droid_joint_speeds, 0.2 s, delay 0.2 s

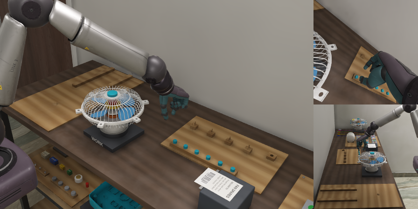R joints 25 30 -9 94 46 32 -64, 571 -232 138, 0 0 -100, 100 -2 0, 13, tips 15 26 124, 15 65 125, 6 43 74, -10 40 66, -21 39 59. Torso joints 635. Base. Camera -213 -782 751, 68 52 -52, 63 -78 3

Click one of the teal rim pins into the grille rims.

[0.14, 0.20, 0.16, -0.02, 0.13, -0.15, -0.24, 0.87, 0.001, -0.012, 0.002, -0.002, 0.019, 0.002, 0.000, 0.000, 0.000, 0.000, 0.000, 0.000, 0.000, 0.000, 0.000, 0.000, 0.000, 0.000, 0.00]
